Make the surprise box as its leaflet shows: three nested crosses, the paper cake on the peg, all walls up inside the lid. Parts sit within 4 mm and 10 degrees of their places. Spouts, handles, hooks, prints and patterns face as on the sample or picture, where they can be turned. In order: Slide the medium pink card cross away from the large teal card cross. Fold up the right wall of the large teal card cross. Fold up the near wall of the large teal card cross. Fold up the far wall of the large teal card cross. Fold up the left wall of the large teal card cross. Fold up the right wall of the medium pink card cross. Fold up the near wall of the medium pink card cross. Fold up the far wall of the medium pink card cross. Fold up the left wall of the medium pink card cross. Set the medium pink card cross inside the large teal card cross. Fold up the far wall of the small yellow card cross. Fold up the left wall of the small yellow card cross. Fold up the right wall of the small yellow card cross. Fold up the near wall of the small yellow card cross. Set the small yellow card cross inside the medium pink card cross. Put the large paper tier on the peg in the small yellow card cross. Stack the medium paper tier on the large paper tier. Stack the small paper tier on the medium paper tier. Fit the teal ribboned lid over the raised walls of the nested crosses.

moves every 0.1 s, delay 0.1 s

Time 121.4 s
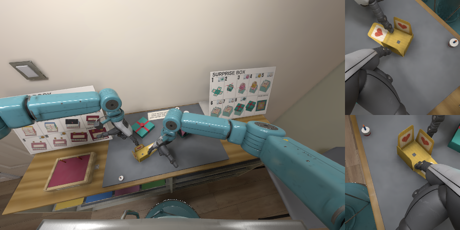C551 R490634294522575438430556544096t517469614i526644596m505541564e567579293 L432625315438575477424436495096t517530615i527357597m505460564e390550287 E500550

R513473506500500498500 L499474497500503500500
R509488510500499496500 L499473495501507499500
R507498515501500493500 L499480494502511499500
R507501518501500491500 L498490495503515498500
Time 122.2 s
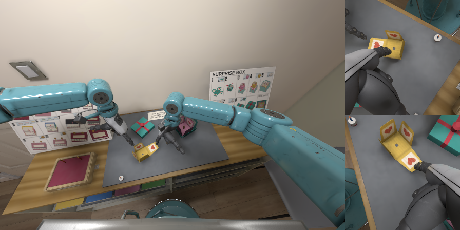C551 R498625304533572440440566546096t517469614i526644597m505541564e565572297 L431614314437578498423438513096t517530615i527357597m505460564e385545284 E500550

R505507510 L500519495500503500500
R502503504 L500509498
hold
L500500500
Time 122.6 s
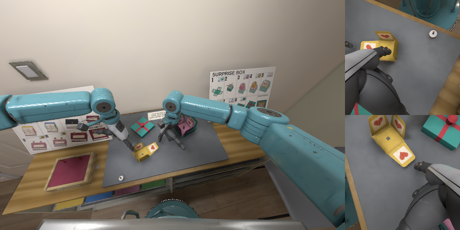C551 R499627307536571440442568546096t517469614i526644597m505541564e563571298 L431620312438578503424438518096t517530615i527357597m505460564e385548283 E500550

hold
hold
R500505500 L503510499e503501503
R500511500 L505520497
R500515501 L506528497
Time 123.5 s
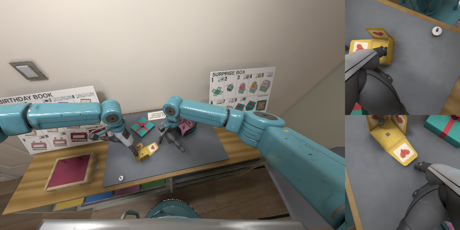C551 R499634307536571440442568546096t517469614i526644597m505541564e562574296 L434633311437578503424438518096t517530615i527357597m505460564e388554285 E500550

R491501494i502501499 L500504500
R492499495i504501499 Li499499499
R495497497i504501499 L499504499i498499498
R496493497 L498505498503499497500i497499498
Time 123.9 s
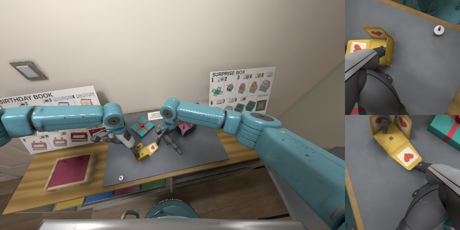C551 R496634306536572440443567547096t517469614i525644596m505541564e560574296 L434636311439579503422440518096t517530615i527357597m505460564e388555285 E500550

R495491496i504501499 L496506497506499494500
R492488495 L496505498505500496500
R490487494i503501499 L499503499i497501502
R488488492 Li498501502
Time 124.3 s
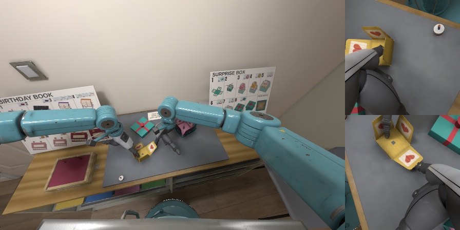C551 R494631304536572440443567547096t517469614i527645596m505541564e559574297 L433637310445583506418445515096t517530615i526356596m505460564e384555281 E500550

R487491491e491494502
R486494491i501501498
R485495491i498501498 Li499500500
R486497491i496501498 Li500500499
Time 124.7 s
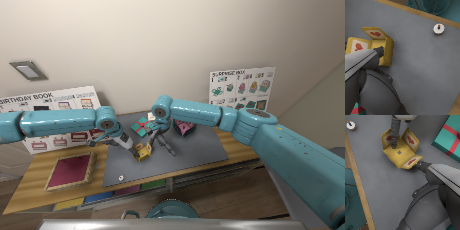C551 R489627301536572440442567546096t517469614i529645595m505541564e556572298 L434638310445583507418445515096t517530615i526357597m505460564e384555281 E500550

R488499492i496499501 Li501499499
R488502492i497498503
R488504492i500498502 Li501500501
R488506492i503498503 Li501500500
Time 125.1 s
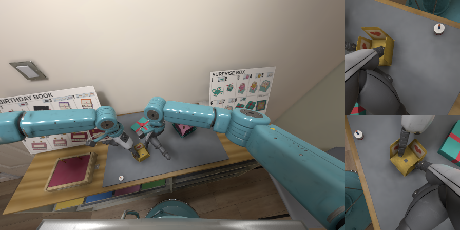C551 R483626297536572440442567546096t517469614i524645595m505541564e551572297 L433638310445583507418445515096t517530615i527356597m505460564e384555281 E500550

R490507493i503498503 Li500499499
R494505496i503499502
Ri503499501 Li499499498
R500501500i503501499 Li498499498
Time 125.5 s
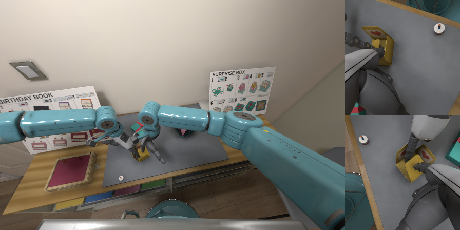C551 R479629295536572440443568546096t517469614i527643598m505541564e547573296 L433638310445583507418445515096t517530615i527356597m505460564e384555281 E500550

hold
Ri500501498 Li497500499
Ri498501498 Li497500500
Ri496501498 Li498501502
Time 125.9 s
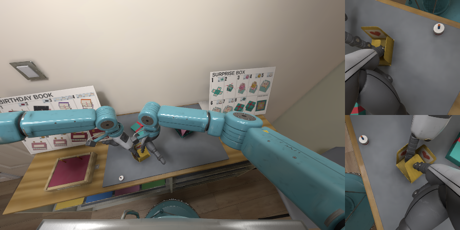C551 R479629294536572440442567546096t517469614i529644597m505541564e547574296 L433638310445583507418445515096t517530615i527356596m505460564e384555281 E500550

hold
Ri499500501 Li499501502
Ri501499501 Li500501502
Ri502498502 Li501499498
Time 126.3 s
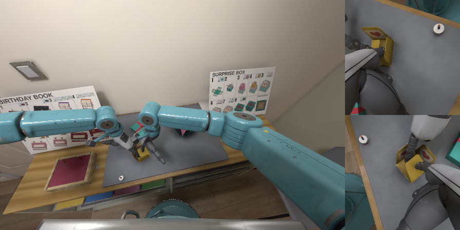C551 R479629295536572440442567546096t517469614i525645595m505541564e547574296 L434638310445583507418445515096t517530615i526356597m505460564e384555281 E500550

Ri503500499
Ri503500500 Li501499498
hold
Ri501499502
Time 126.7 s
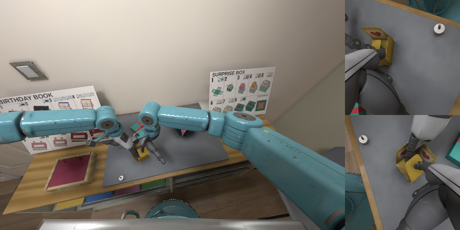C551 R479629295536572440442567546096t517469614i528644596m505541564e547574296 L434638310445583507418445515096t517530615i527357598m505460564e384555281 E500550

Ri499499502 Li500498498
Ri497499502
Ri498501499 Li499498498
hold
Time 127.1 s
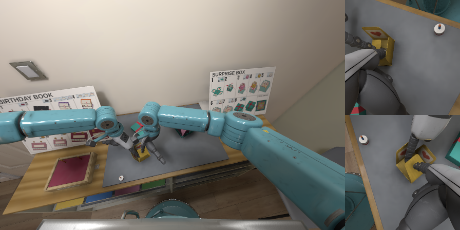C551 R479629294536572440442567546096t517469614i528643598m505541564e547574296 L434638310445583507418445515096t517530615i527356597m505460564e384555281 E500550

Li498499498
Ri500501498 Li498499498
hold
Li498500499
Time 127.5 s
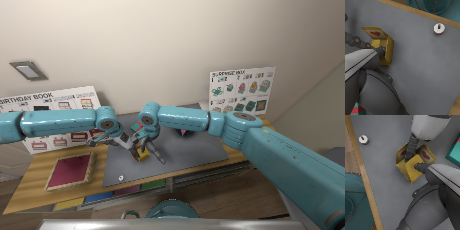C551 R479629294536572440442567546096t517469614i526644597m505541564e547574296 L433638310445583507418445515096t517530615i526356596m505460564e384555281 E500550

Ri501501498 Li499501501
Ri501502498
Ri501502498 Li500501502
Li501501502
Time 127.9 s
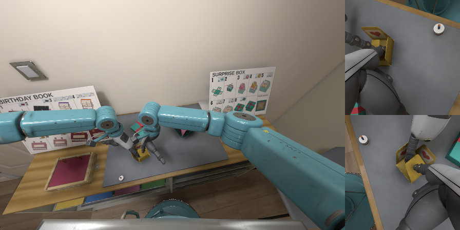C551 R479629295536572440442567546096t517469614i526643598m505541564e547574296 L433638310445583507418445515096t517530615i526356596m505460564e384555281 E500550

hold
Ri500501498 Li501502502
Ri500501498
hold
Ri500499500
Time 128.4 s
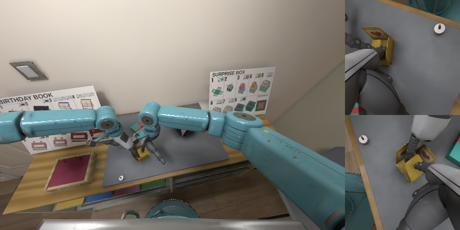C551 R479629294536572440442567546096t517469614i527644596m505541564e547574296 L434638310445583507418445515096t517531615i527356596m505460564e384555281 E500550

Ri500499501 Li499502502
Li499501502
Ri500499502
Li498501502
Ri500500501 Li498500499
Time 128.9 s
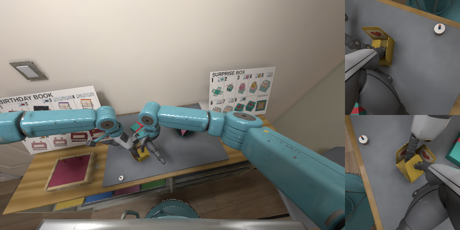C551 R479629295536572440442567546096t517469614i527644596m505541564e547574296 L434638310445583507418445515096t517531615i527356597m505460564e384555281 E500550

Li499499498
Ri500501499
R500499501i500501498 Li500498498
R503497503
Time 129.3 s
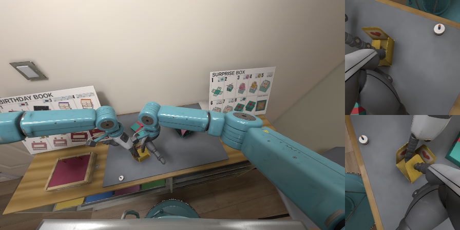C551 R479629295536572440442567546096t517469614i527644597m505541564e547574296 L434638310445583507418445515096t517531615i526357598m505460564e384555281 E500550

R507494505
R511494508i500501498 Li501499498
R514494509 L499500500i501499498
R515495510i500502498 L497491500
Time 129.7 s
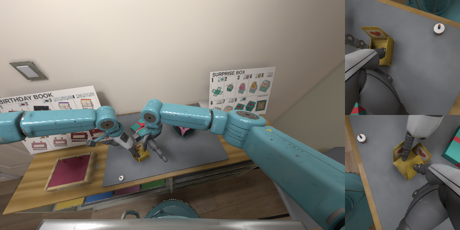C551 R483627297536572440442567546096t517469614i526642599m505541564e551572297 L433638310445583507418445515096t517531614i527356597m505460564e384555281 E500550

R514492509i500502498 L494481501i500499498
R508480505 L492470502i500498498
R503470502i500501498 L491465502i500498498
R500477501 L494466502e492482495
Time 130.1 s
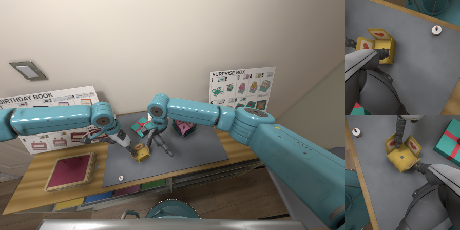C551 R487622300536572440442567546096t517469614i526643598m505541564e554571298 L431631310444583507419444515096t517531614i527357598m505460564e382552280 E500550

L498473501i500499498e495485498
Ri500502498 L500484500i500499498
Ri500502498 L500494500
Li500501501
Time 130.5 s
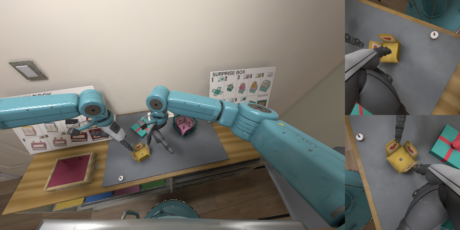C551 R487616300536572440442567546096t517469614i526642599m505541564e554568299 L430619311444583507419444515096t517531614i527356596m505460564e380546278 E500550

Ri501501498
Ri501501498
hold
Rt498521510i495489511m501503511 L499500500500499500500
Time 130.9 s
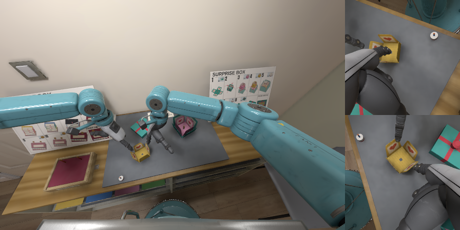C551 R487616300536572440442567546096t517469614i527642599m505541564e554568299 L430619311444582507419444515096t517531614i527356597m505460564e380546278 E500550

R495501501504500502500t498527510i488456526 L496498499500497500500
R490502504507502504500t498527508i489455523e500497501 L493495498499493500500
R484503506511503506500t499516503i494466514 L489491498498489501500
R481505508514504507500t500512501i499483503 L486489497498487501500
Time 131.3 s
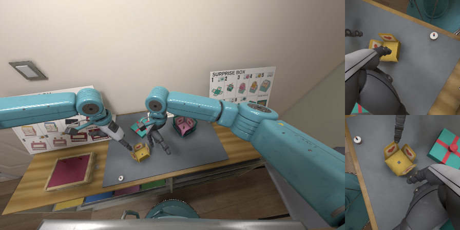C551 R485617300534575443441564550067t515493624i516607623m506543574e554568299 L428618310444582504418444511096t517531614i527357597m505460564e379546277 E500550

R478505508516504508500t500512500i500487501 L485488496498485501500
R477505507516505508500t500511500i500488500 L485487496497484501500
R477505507516505508500t500511500i500489500 L486487496497484502500
R478506508516505508500t500512500i500489500 L486487496497484502500
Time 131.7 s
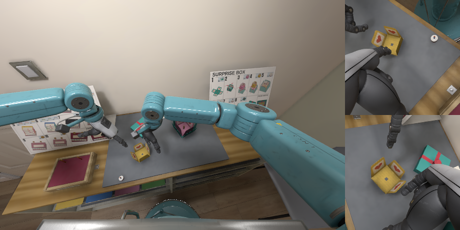C551 R476619305522589459439545565042t515508625i515586626m506544574e553568299 L423613308443582489418443496096t517531614i527357597m505460564e376544273 E500550

R478506508517504509500t500510500i500488500 L486487496497484501500
R478506508517504509500t500509500i500488500 L487487496497484501500
R479506507516504508500t500509500i500487500 L488487496498484502500
R482505505516505508500t500510500i500494500 L488486496498484502500
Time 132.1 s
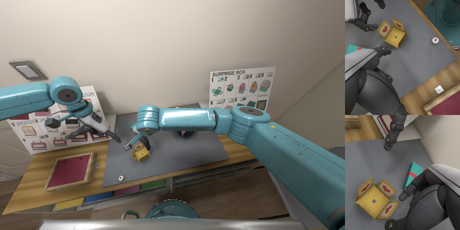C551 R466622309509598481440521577023t515520625i515572626m506544574e551571298 L417608306446580473422440480096t517531614i527357597m505460564e373542269 E500550

R486505504517505509500t500509500i500494500 L488486497497485502500
R488505503516504508500t501510498i502488497m500500499 L490487497497485501500
R486510504511503506500t500501500i500497500m500500499e493518488 L492489498498487501500
R485514506t500501500m500500501e488516488 L494491498498490501500
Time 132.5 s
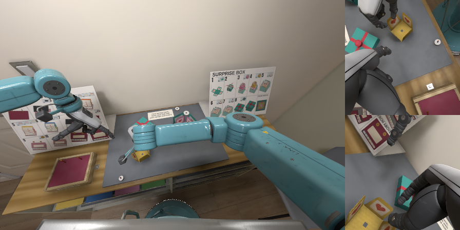C551 R459624311497600503444496583007t515531624i516562625m506544574e548575295 L412602304452577459430438466096t517531614i527357597m505460564e371540265 E500550

R490511505502501501500i499504501m500500501 L497495499499494501500
L499499500
L500500500500500500500
hold
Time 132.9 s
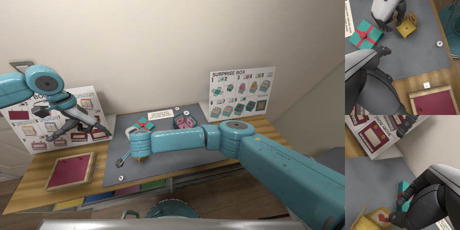C551 R455628313495600508446490583006t515531625i515562625m506544575e545580292 L411599303455576453434437460096t517531614i527357597m505460564e370540264 E500550

R500500500
R500504500
R500511499e501513491
R501516498e501518488
R501516499
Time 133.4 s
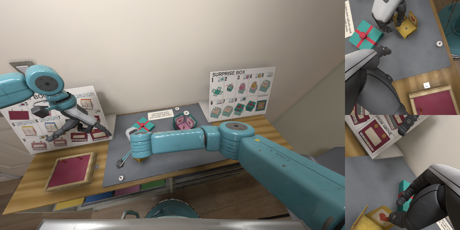C551 R455630313494600508446490583006t515532624i515562625m506544575e545582291 L411600303455576453434437460096t517531614i527357597m505460564e370540264 E500550

R501512499
hold
hold
hold
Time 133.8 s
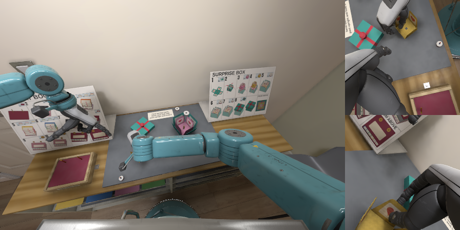C551 R455635313494600508446490583006t515532624i515562625m506544575e545585288 L411599303455576453434437460096t517531614i527357597m505460564e370540264 E500550

Rt500504500i500497500
Rt500506500i500495500
hold
Rt500505500i501495500
Rt500505500i501495500
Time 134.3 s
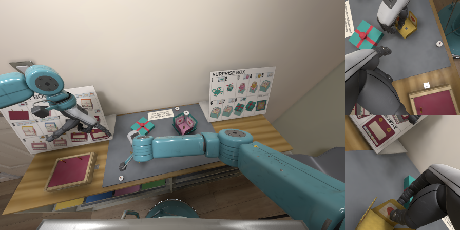C551 R455635313494600508446490583000t515537625i516557626m506544575e545585288 L411599303455576453434437460096t517531614i527357597m505460564e370540264 E500550

Rt500505500i501495500
Rt500502500
R500497500t500505498i500494498m500500498
R500493500t500508497i501491497m500500497
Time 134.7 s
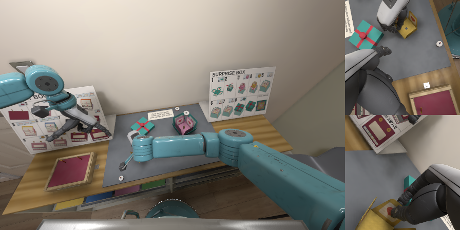C551 R455635313494599508446490583000t515540625i517554626m506544575e545585288 L411599303455576453434437460096t517531614i527357597m505460564e370540264 E500550

R500488501i501492497m500500497
R500483501t501509497i501492497m500500497
R501478501m500500497
R503473502m500500497
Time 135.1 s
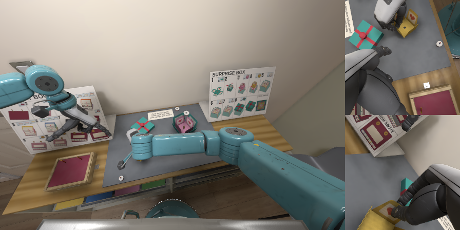C551 R455630313494600508446490583000t515541624i516552625m506544571e545584289 L411599303455576453434437460096t517531614i527357597m505460564e370540264 E500550

R504465503m500500497e503484511
R506457505e504473517
R511456508m500500497e508466520
R517459512499500499500e514470517
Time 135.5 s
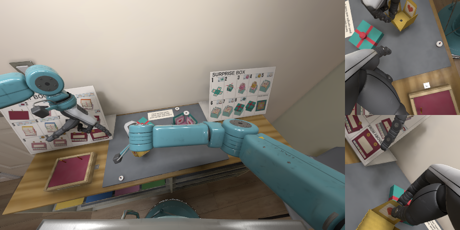C551 R457616314494599508446490583000t515541624i516552625m506544568e547577294 L411599303455576453434437460096t517531614i527357597m505460564e370540264 E500550

R526471520498501498500m500500497e521480512
R533483525496502497500e527488508
R538493529496503497500m500501498e531492505 L500500500
R539498529496503497500e532493502
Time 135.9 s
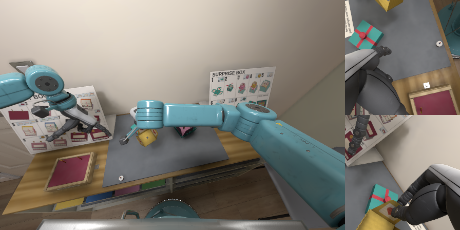C551 R469603323497600505447494585000t515541624i516552625m506544565e558567300 L411599303455576453434437460096t517531614i527357597m505460564e370540264 E500550

R539500529497503497500e531494500
R539500529497503498500e528498497
R540501530497503498500e527500496
R540501530496502497500
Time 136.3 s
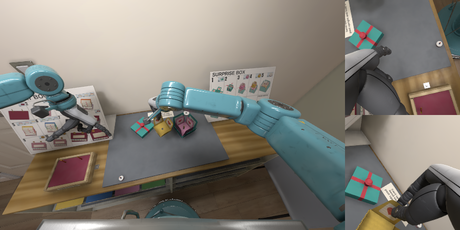C551 R486603335501600500451500587000t515541624i516552625m506545564e571566299 L411600303455576453434437460096t517531614i527357597m505460564e370540264 E500550

R539500529497502497500
R538501529497503498500
R537508528497503498500
R533516525497503497500
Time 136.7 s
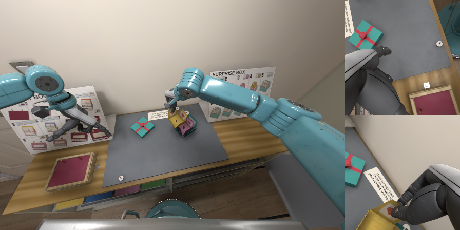C551 R500603345504600496453505588000t515541624i516552625m506545564e577564298 L411600303455576453434437460096t517531614i527357597m505460564e370540264 E500550

R522523516
R511525508499500499500
R504517503
hold
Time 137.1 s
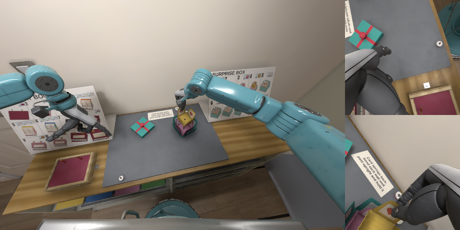C551 R510612352506600493455509589000t515541624i516552625m506545564e581566296 L411600303455576453434437460096t517531614i527357597m505460564e370540264 E500550

hold
hold
R499510499500502500500
R499521499500504501500
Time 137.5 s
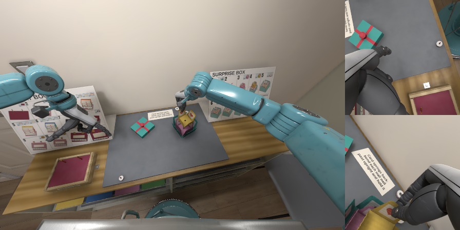C551 R510613353506600493455509589000t515541624i516552625m506545564e581567296 L411600303455576453434437460096t517531614i527357597m505460564e370540264 E500550

R501526498502503502500
R502523497505501504500e509512491
R502517497505500503500
R501511498
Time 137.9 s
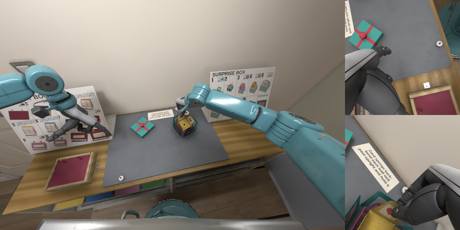C551 R511624352502600497458503591000t515541624i516552625m506545564e582573293 L411600303455576453434437460096t517531614i527357597m505460564e370540264 E500550

R500509499
R501508500501500501500
R503508497505500504500
R504508494510500506500
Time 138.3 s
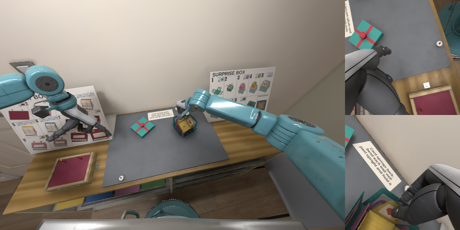C551 R511627352501600499458501591000t515541624i516552625m506545564e583574292 L411600303455576453434437460096t517531614i527357597m505460564e370540264 E500550

R504510494510500506500
R502513496507500505500
R501515498505500503500
R501514499504500502500
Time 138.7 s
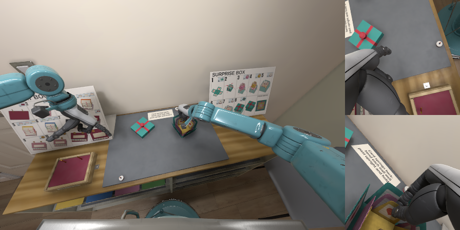C551 R512632350493599512459486590000t515541624i516552625m506545564e588581285 L411600303455576453434437460096t517531614i527357597m505460564e370540264 E500550

R501509499t502508497m500500499
R500503499501500501500
hold
R500501500
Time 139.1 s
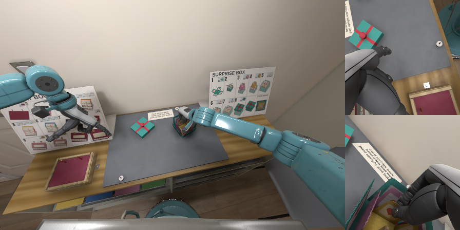C551 R512634350491599514459484590000t515541624i516552625m506545563e589582284 L411600303455576453434437460096t517531614i527357597m505460564e370540264 E500550

hold
Rt501504499i500496499
Rt499500500i500501500
Rt500499500
Rt500498500i500501500
Rt501498500i500502500
Rt500497500i499503500
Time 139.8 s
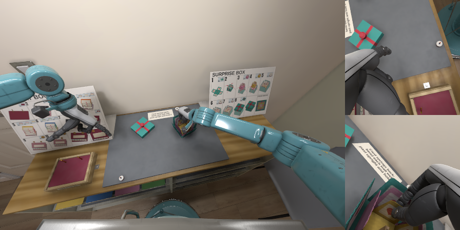C551 R512634350491599514459484590000t514540624i516554626m506545563e589582284 L411600303455576453434437460096t517531614i527357597m505460564e370540264 E500550

Rt500494500i499507500m500499504
Rt500495500
Rm500499508
hold
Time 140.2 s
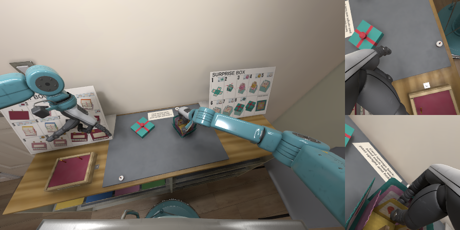C551 R512635350492599514459484590003t515534624i516560626m506544566e589582284 L411600303455576453434437460096t517531614i527357597m505460564e370540264 E500550

R500495500m500501504
R501487499m500500502
R501477499t500499500m500500502
R500468499e507485508
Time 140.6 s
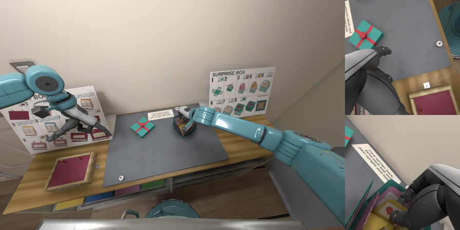C551 R512631349492599514459484590004t515533624i515561626m506544572e590581284 L411600303455576453434437460096t517531614i527357597m505460564e370540264 E500550

R500471500m500500502
R500485500
hold
R500500500
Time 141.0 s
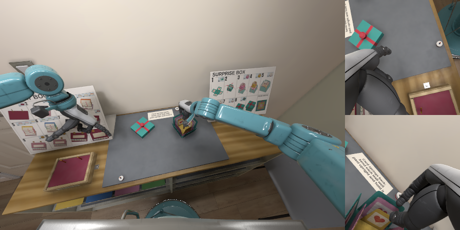C551 R512622349492599514459484590005t515533624i515561626m506544574e591577286 L411599303455576453434437460096t517531614i527357597m505460564e370540264 E500550

hold
R501500501t501497500i500502499
R503501509498497499500t500492500i499508499
R507501519497494497500t500487500i499514500
R510502530495490496500t500485500i500516500
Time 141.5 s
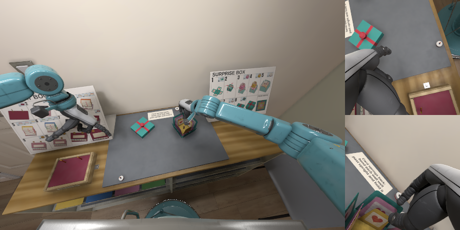C551 R513622352492599512456486589011t515528624i515565625m506544574e591576287 L411599303455576453434437460096t517531614i527357597m505460564e370540264 E500550

R512502537494488495500
R513504538493486494500i500505500
R512507535493486494500
R510518529495489496500
